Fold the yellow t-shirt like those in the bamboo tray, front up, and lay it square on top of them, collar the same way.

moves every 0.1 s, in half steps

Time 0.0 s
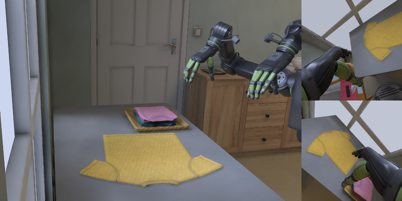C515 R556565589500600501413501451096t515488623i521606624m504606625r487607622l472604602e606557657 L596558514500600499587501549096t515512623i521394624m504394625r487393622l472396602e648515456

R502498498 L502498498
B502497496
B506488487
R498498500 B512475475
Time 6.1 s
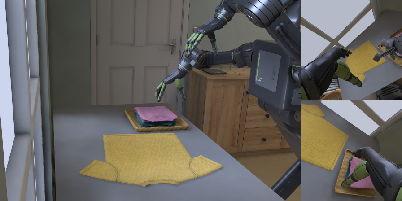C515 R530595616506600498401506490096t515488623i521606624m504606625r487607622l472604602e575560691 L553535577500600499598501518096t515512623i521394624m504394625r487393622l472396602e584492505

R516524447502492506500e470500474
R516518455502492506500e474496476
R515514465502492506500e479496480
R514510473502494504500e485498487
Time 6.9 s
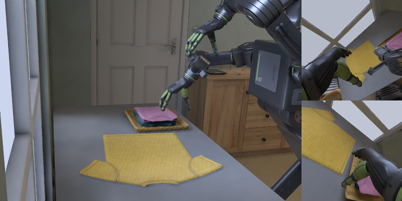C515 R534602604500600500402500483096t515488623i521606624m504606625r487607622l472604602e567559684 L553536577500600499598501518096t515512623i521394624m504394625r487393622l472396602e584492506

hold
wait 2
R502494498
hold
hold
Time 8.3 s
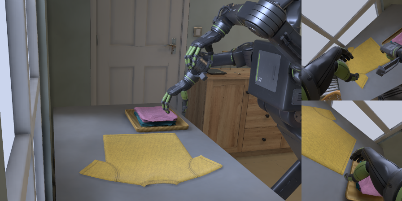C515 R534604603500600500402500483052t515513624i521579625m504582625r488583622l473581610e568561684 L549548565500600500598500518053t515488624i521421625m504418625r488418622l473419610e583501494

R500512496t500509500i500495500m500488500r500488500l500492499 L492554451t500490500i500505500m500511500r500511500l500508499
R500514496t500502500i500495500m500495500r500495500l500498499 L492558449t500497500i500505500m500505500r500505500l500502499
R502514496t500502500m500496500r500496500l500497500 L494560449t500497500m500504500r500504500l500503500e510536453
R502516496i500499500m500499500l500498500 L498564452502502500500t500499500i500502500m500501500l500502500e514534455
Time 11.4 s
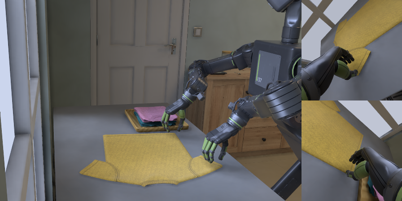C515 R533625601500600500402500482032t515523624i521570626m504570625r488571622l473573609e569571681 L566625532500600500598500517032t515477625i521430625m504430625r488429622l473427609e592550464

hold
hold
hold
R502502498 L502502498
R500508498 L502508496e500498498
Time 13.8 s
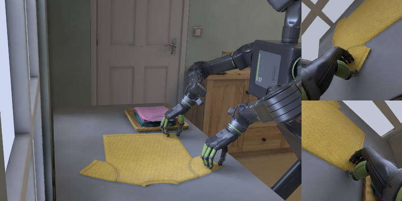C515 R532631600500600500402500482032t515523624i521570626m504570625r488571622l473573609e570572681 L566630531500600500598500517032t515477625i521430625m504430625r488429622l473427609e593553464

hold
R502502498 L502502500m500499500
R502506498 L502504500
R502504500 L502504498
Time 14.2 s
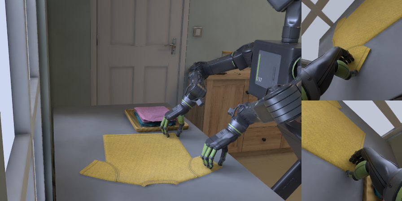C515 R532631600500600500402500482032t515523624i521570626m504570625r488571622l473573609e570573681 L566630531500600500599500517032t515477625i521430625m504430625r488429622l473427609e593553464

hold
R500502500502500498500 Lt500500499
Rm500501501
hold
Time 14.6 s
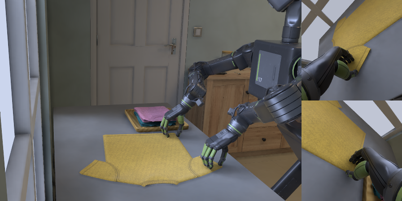C515 R532631600500600501402500482032t515523624i521570625m504570625r488571622l473573609e569573680 L566630531500600500599500517032t515477624i521430625m504430625r488429622l473427609e593553464

Rt500501500i500499500r500496500l500496500 Lt500501500i500499500r500503500l500503500
R500502502t500506499i500497500m500499500r500494500l500494500 L500504500t501493499i500503500m500501500r500505500l500506500
R498502500t501512497i500494498m500498499 L496504498t501483496i500508498m500504499l500505500
R496502500t502519495i500490498m500495499r500497500l500496500 L496502498t502474492i500513496m500507498
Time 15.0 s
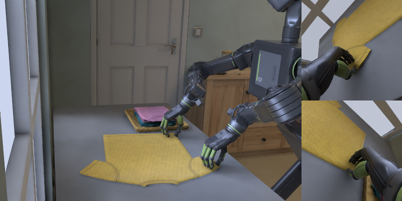C515 R532631600500600501402500482020t516532623i521565624m504568624r488565622l473567609e569573680 L565630530500600500598500517017t516466621i521435624m504433624r488434622l473432609e593553464

R496500500t502522493i500488497m500494499r500498500 L496502498t502475491i499514496m500507498r500502500l500502500
R498500500t502520492i500488496m500494498r500498500l500498500 L496500500i499511498m500506499r500503500l500503500
R498500500t501513495i499491497m500494499r500497500l500497500 Li500509498m500505499r500504500l500504500
R498498500t501509497r500496500l500496500 L498500500t502490496i500510497m500505499r500505500l500505500
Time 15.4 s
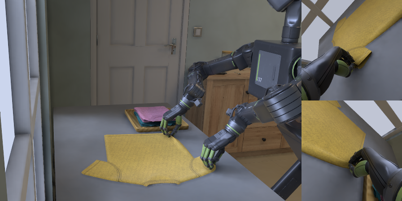C515 R531632600500600501402501482000t517546619i521559623m504561623r488562622l472564609e569573680 L564631530500600500599500517000t516454618i521441623m504441622r488438622l473436609e593553464

R496498500t501511495i499490497m500496499 L498500500i500510497m500504500r500505500l500504500
Rt501511495i500489497m500496499r500497500l500497500 L496500500t501490496r500504500l500503500
R496500500t502513494i500487496m500496499r500497500l500497500 Lt502488495i499512496m500503500r500503500l500503500
Rt502515493i500486495m500495499 L498500498t502486494i499513496m500504499r500502500
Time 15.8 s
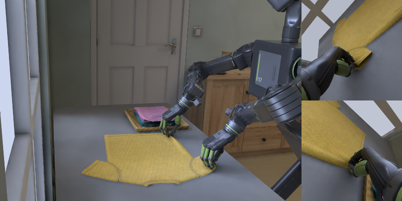C515 R530631600500600501402500482000t517546620i521559624m504558623r488558622l472560609e569573680 L563631530500600500599500517000t516453619i521441624m504444623r488443622l472441609e593553464

R498500500t502517492i500486495m500495499r500498500l500498500 L498500498t502485493i499514495r500502500l500502500
Ri499485495 Lt502484493i499515495m500504499r500502500l500502500
R500500500t502517492m501496499r500498500l500498500 L498502498m500505499r500502500l500502500
R500500500t502518491i499484494m501496498r500498500l500498500 L498502498t502483492i500516494r500502500l500502500
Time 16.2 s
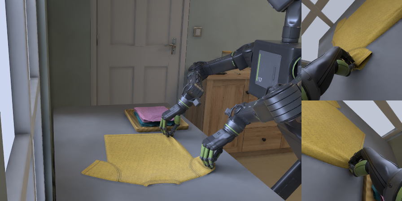C515 R529631600500600501402500482000t516547620i521558625m504556623r488556622l472558609e569573679 L563630530500600500599500517000t516453620i520441625m504444624r488445622l472443609e593552464

Rm500495498r500498500l500498500 Li500517494m501506498r500502500l500502500
R500502500i499483493m500495498r500498500l500498500 Lt503482492
L500502500t502482491r500502500l500502500
Rt502518491 Lt502481490i499518493m500506497
R500502500 Lt502481490r500502500
L500504498
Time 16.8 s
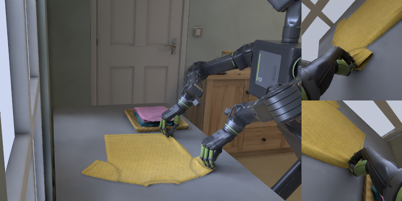C515 R529631600500600501402500482000t516548620i521558625m504556623r488553622l472555609e568573679 L562630530500600500599500517000t517453620i521442625m504446624r488448622l472446609e593552464

Ri498482493m501494498r500499500 Lt502480490l500501500
Lm501506498
Ri499482493l500499500 Li499519493
Rt503519491i500482493
Rt503519490 Lt502479489r500501500l500501500
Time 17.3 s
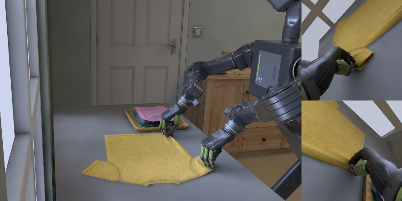C515 R529631600500600501402500482000t516548620i521558625m504555624r488552622l472554609e568573679 L562630530500600500599500517000t517453621i524443626m504448624r488449622l472447609e593552464

Rr500499500 Lm501506497
Ri499481492m500493497l500499500
R504502500 L502502500i495518492m500506497
R504498500t503520490 L502494500
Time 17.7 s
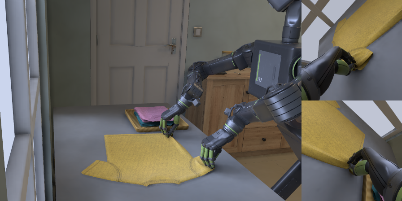C515 R529631600500600501402500482000t516548620i524556625m504555624r488551622l472553609e568573679 L562630530500600500599500517000t515453620i521443626m504448624r488450622l472448609e593552464

R504496500i496483493 L502486498e498488502
R502492500 L500478498e498480498
R502488500i496483493m501492497r500499500l501499500 L500474500i501520492r500501500
R502486500t503518490 L498468500
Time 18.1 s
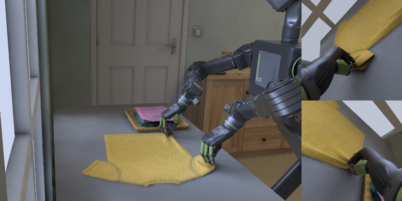C515 R529630600500600501402501482000t515550620i522555626m504556625r488551622l472553609e568572679 L562626530500600500599500517000t516452620i524444626m503448624r488450622l472448609e593549464

R502484500r500499500l500499500 L496466500l501501500
R498484500500500498500i498482492m500491496r500499500l500499500 L490462497500500498500t503481490m501506497
R496484500500500496500 L486460497500500496500i493516493
R494484498500500494500t503519490r500499500 L480456496501500492500t503483491r500501500l500501500
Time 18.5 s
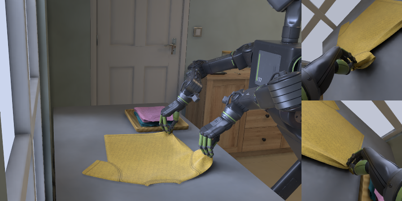C515 R528627600503600501402503482000t516552619i526547623m503556625r488550622l472552609e568571679 L559618529502600500598498517000t515448619i527446625m504448624r488451622l473449609e594544463

R492484497501500492500i493489495l500499500 L476456496503500490500i493516493e504456498
R490482497503500490500m501491496 L468456494503500490500t503483491m501507497
R488482497503500490500r500499500e485482489 L462456493503500490500
R484484497503500488500i498489495 L456458493503500490500i494518492
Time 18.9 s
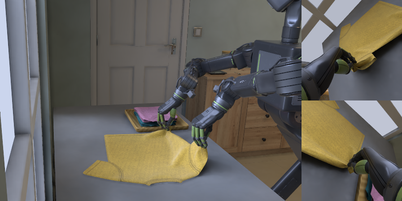C515 R526623599510599502402510483000t513558617i521548623m503551623r488549622l472551609e565568678 L552609528510599502598490517000t515448620i526445626m504448624r488452622l472450609e595535462

R484486497501500488500 L454466492501500490500
R484490497501500488500t505511494 L452474492501500488500
R484490497501500490500m501495498 L450476492503500490500
R484492497503500490500l500499500 L450480492503500492500t504483490
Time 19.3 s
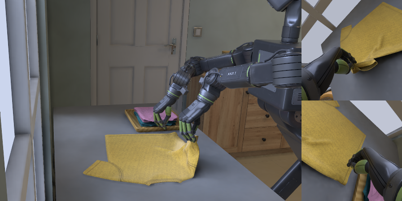C515 R522622599519598503403519483000t515558617i523547623m504550624r488549622l472551609e562566675 L541603526518598503597482517000t515448620i525445626m504448624r488452622l472450609e593531464

R484492497503500492500r500502500l500502500 L455486490503500492500
R486494497501500492500t504511493m501495497 L458490493503500492500
R492496497500500494500 L472494496500500494500
Rt503506497i497493497m501497498
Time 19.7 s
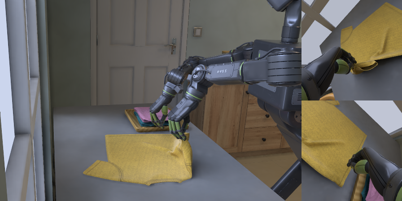C515 R520621598524597504404524483000t515558617i523547623m504550624r488550622l472553609e560565672 L534602525524597504596476517000t515448620i525445626m504448624r488452622l472450609e590530467

Rt501498502i498498499m500499500
Rt500490505i499501500m500501501
Rt499486505i500503501m500502501 L502498500
Rm500501501
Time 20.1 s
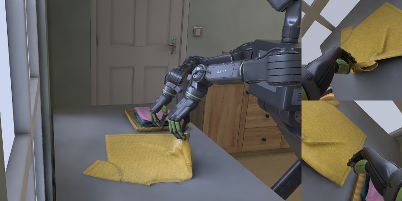C515 R520621598524597504404524483000t514557618i523549624m504551625r488551622l472553609e560565672 L534602525523597504596476517000t515448620i525445626m504448624r488452622l472450609e590530467

Rt499487504i500502502
Rt498488504i501502502
Rt498488504i502502502
R508498499500500502500t498485504i502505502m499506502r500503500l500503500
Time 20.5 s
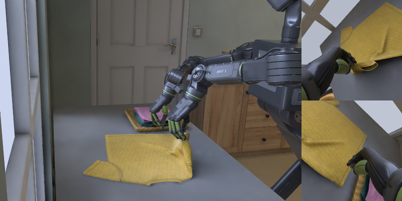C515 R520621598524597504404524483000t514555618i524549625m504549624r488551622l472553609e560565672 L534602525523597504596476517000t515448620i525445626m504448624r488452622l472450609e590530467

R518498497499500508500t497475505i501515503m499511502r499511501l499510501
R526498498497500512500t497469505i503525504m498523503r500522501l499519501
R530498496497500516500t497466504i503526502m498527503r500523500l500520500
R533498495497500516500t499480501i501516500m501515500r501514499
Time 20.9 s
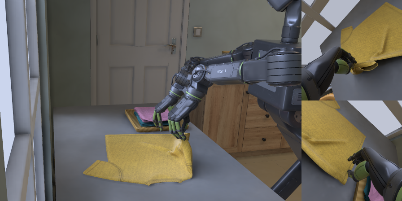C515 R525621597514599503403514483035t512523622i526572629m502574627r487574623l472574610e562566675 L534602525523597504596476517000t515448620i525445626m504448624r488452622l472450609e590530467

R535498495497500516500t501490501i499507498m502506499r500506499l501508499
R534502497497500516500i498501498
R533502495497500516500i498503497m500501499
R529502494499500514500t501501500i498503498
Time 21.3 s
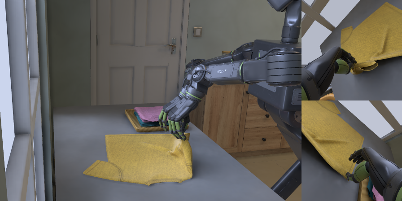C515 R531621596502600500402502482045t512516623i524575627m503576626r487577622l472579609e565569677 L534602525523597504596476517000t515448620i525445626m504448624r488452622l472450609e590530467

R522502496499500514500t501501501i498502499
R520504498497500512500t502501501
R516506499497500508500m501500500
R512510499500500506500i499500499
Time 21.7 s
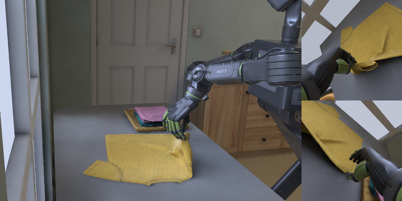C515 R534622595495600499402495483045t514517624i522577626m503577626r487577622l472579609e567572677 L534602525523597504596476517000t515448620i525445626m504448624r488452622l472450609e590530467

R510514499500500506500
R508516499
R506518498500500502500
R504516498500500502500e500504498
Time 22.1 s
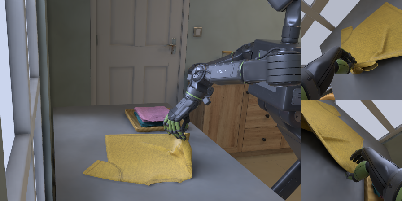C515 R535626595492600499402492483045t514517624i521577625m504577626r487577622l472579609e568574677 L534602525523597504596476517000t515448620i525445626m504448624r488452622l472450609e590530467

R504514498500500502500
R502508500
hold
hold
R502500500
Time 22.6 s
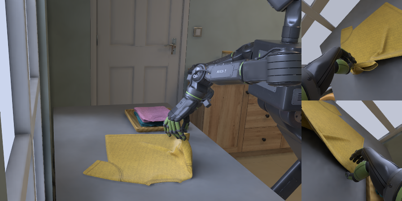C515 R536628595491600499402491482045t514517624i521577625m504577626r487577622l472579609e568575677 L534602525523597504596476517000t515448620i525445626m504448624r488452622l472450609e590530467

R502502500
R502506500
R500508500
R500508500
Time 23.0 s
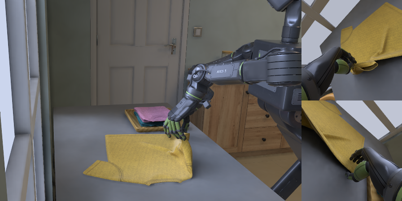C515 R535630595491600499402491483045t514517624i521577625m504577626r487577622l472579609e568576677 L534602525523597504596476517000t515448620i525445626m504448624r488452622l472450609e590530467

R502508500
R502506500
R502506500
Rt501500501
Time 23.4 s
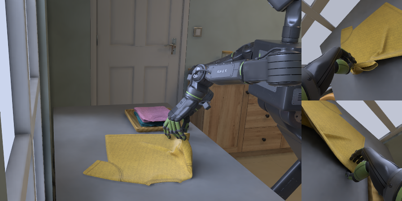C515 R535631595492600499402491482045t514517624i521577625m504577626r487577622l472579609e569576677 L534602525523597504596476517000t515448620i525445626m504448624r488452622l472450609e590530467

hold
Rt502500501
Rt502501500m500499500r500498500l500498500
R500506500t502506499i500497499m500498499
R498506500t502510498i499495499m500497499r500496500l500497500
R496504500t502514498i499493499m500496499
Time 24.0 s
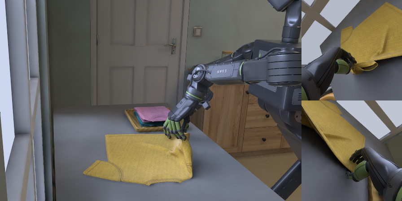C515 R535631595492600499402492482042t514519624i521575625m504575625r487575622l472577609e568576677 L534602525523597504596476517000t515448620i525445626m504448624r488452622l472450609e590530467

R494504500t501508499i500496500r500496500l500496500
R494502500t501508499i500495500m500496500r500495500l500495500
R496500500t500507499i500495500m500496500r500495500l500495500
R496500500t500507499r500496500l500496500
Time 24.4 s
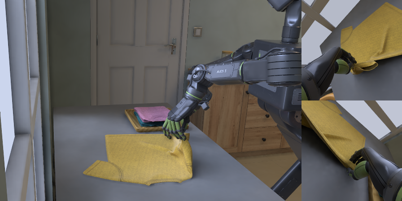C515 R534632594492600499402492482021t516532622i521567624m504570624r487569622l472571609e568576676 L534602525523597504596476517000t515448620i525445626m504448624r488452622l472450609e590530467

R496498500t500506499i500496499m500496499r500496500l500496500
R496498500t500505499i500496499m500496499r500496500l500496500
Rm500497500l500496500
R498498500t500503500i500497500m500497501r500497500
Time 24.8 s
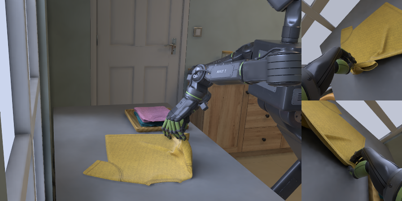C515 R533632594492600499402491482011t516538621i521562624m504565624r487564622l472566609e568576676 L534602525523597504596476517000t515448620i525445626m504448624r488452622l472450609e590530467

R498496500m500498500l501498500
R498498500t500503500i500497500m500497500r500497500l501498500
R498498500i500497500m500497500r500497500l500497500
R498498500t500503499i500497500r500497500l500497500
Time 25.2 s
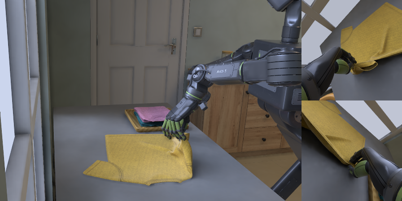C515 R532632594492600499402491482005t516541621i521560624m504562624r487561622l473563609e568576676 L534602525523597504596476517000t515448620i525445626m504448624r488452622l472450609e590530467

Rt500504499i500496500m500497500r500497500l500497500
R500498500i500496499l500497500
Rt500504499m500497500r500498500
Rt500505499i500496499r500498500l500498500
R500498500m500497499
Rt500506498r500498500l500499500
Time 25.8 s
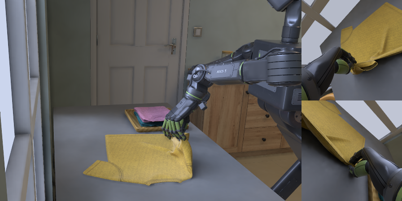C515 R531631594491600499402491482003t516541622i521558624m504559625r487556622l472558609e568576676 L534602525523597504596476517000t515448620i525445626m504448624r488452622l472450609e590530467

Ri500495499m500497499l500499500
R500498500l500499500
Rt500506498l500499500
Rt500507498m500497499r500499500l500499500
Ri499495498
Rm500497499l500499500
Ri500494498r500499500
hold
Rm500496499
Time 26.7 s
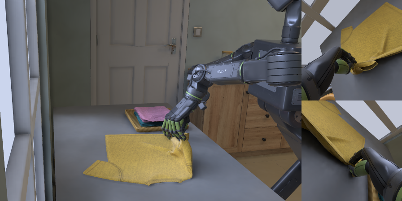C515 R531631594491600499402491482002t516541622i521557625m504558625r487554622l472556609e568576676 L534602525523597504596476517000t515448620i525445626m504448624r488452622l472450609e590530467

Rt500508497
hold
Rl500499500
R500494500
R500490500
R500486502
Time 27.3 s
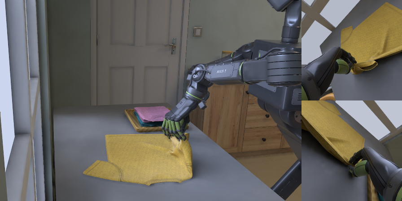C515 R531630594491600499402491482001t516541622i521557625m504558625r487554622l472555609e567575676 L534602525523597504596476517000t515448620i525445626m504448624r488452622l472450609e590530467

R498486502500500498500
R496484502500500496500 L500496500
R494484502500500494500 L498498498
R494482502500500494500 L498498498
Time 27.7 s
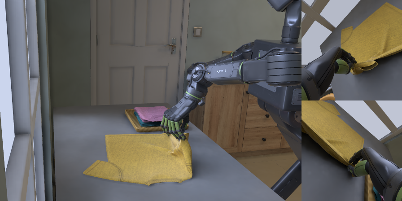C515 R530627595495600499402495482001t516541622i521557625m504558625r487554622l472555609e567574676 L533602525523597504596476517000t515448620i525445626m504448624r488452622l472450609e590530467

R492482499500500494500 L498498500500500498500
R488480499503500490500e484480495 L494498500
R484478499503500488500e483476493 L488500497500500498500
R480480500503500486500 L482500495500500496500
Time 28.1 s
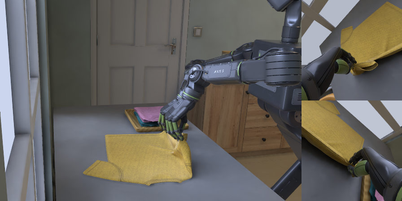C515 R527623595502600501402502483001t516541622i521557625m504558625r487554622l472555609e564570675 L531602524525597504595475517000t515448620i525445626m504448624r488452622l472450609e589530468

R476482498503500484500 L478500494502500494500
R476486498503500482500 L476502496502500494500
R478490498501500484500 L474504496500500496500
R480494498501500486500i499494498 L474506494500500496500
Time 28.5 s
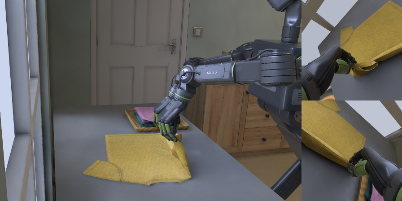C515 R522621594515599502403515483001t516541622i521557625m504558625r487554622l472555609e561567672 L526603523529596505594470517000t515448619i525445626m504448624r488452622l472450609e587531470

R482496499503500486500 L474510494500500494500
R482498497503500486500 L474512496500500494500
R484498497501500488500 L474514496500500496500
R486498497501500490500 L474516494502500496500
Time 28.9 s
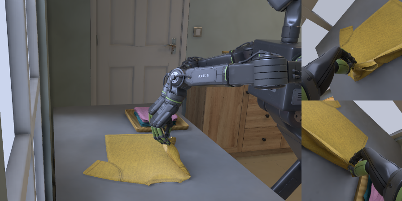C515 R518621594525597504405525483001t516541622i521557625m504558625r487554622l472555609e558566669 L520606522533594506593466516000t515448619i525445626m504448624r488452622l472450609e583534474

R488498499501500492500r500499500 L476516494502500496500
R490500499503500492500 L478512496500500496500
R492500499502500494500 L482510497500500496500
R496500498500500496500 L490506499
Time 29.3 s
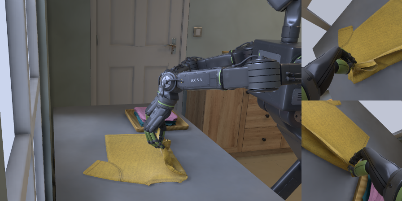C515 R516622594530595505406530484001t516541622i521557625m504557625r487553622l472555609e557565666 L515609521537593507591463516000t515448619i525445626m504448624r488452622l472450609e580537477

hold
hold
hold
R502498502
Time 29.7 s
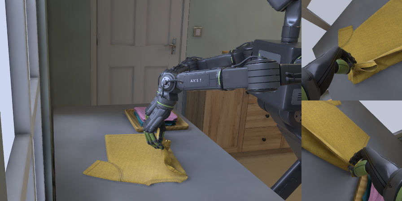C515 R516622594530595505406531484001t516541622i521557625m504557625r487553622l472555609e557565666 L515610521537593507591463516000t515448619i525445626m504448624r488452622l472450609e580537477

hold
R502498504
hold
hold
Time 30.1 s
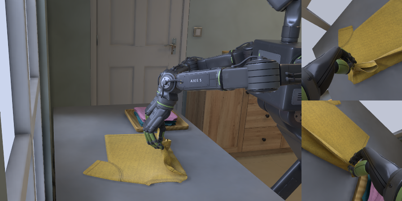C515 R516622594530595505406531484001t516541622i521557625m504557625r487553622l472555609e557565666 L515610521537593507591463516000t515448619i525445626m504448624r488452622l472450609e580537477

hold
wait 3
R498500500500500496500 L494504498500500498500
R494502498503500492500 L488510497500500496500
R490504499503500488500 L484516497500500494500
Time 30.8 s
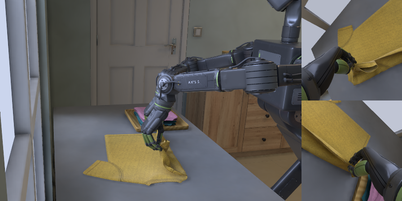C515 R515622594533594506407533484001t516541622i521557625m504557625r487553622l472555609e556565665 L514611521538592507591461516000t515448619i525445626m504448624r488452622l472450609e579538479

R490504499503498486500 L480518496500500494500e482514527
R488504499503500486500 L480522496502500494500e482516527
R488504497503500486500i500494498 L482524497502500494500e482520529
R490506497501500486500 L484526497501500492500
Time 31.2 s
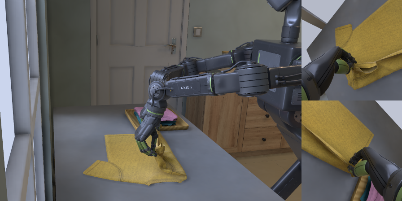C515 R513624594544589508412545485001t516541623i521557625m504557625r487553622l472555609e554565660 L509617520543590508588456515000t515447619i525445626m504448624r488452622l472450609e576542484

R490506497501500486500 L486524499501500492500
R492508499503500486500 L488526499501500492500
R492508497503500488500 L490526497500500494500
R494508498503500490500 L492522497502500494500
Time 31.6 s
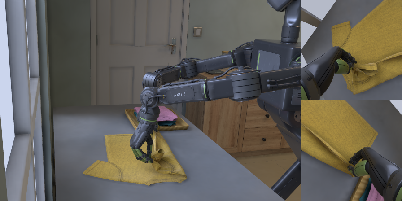C515 R511625594552585509416553485001t516541623i521557625m504557625r487553622l472555609e552566655 L506622520548587508586451515000t515447619i525445626m504448624r488452622l472450609e572547491

R496508498501500490500 L496520500502500494500
R498506500501500492500 L498516500500500496500
R498506500500500494500 L500514500500500496500
L502506498
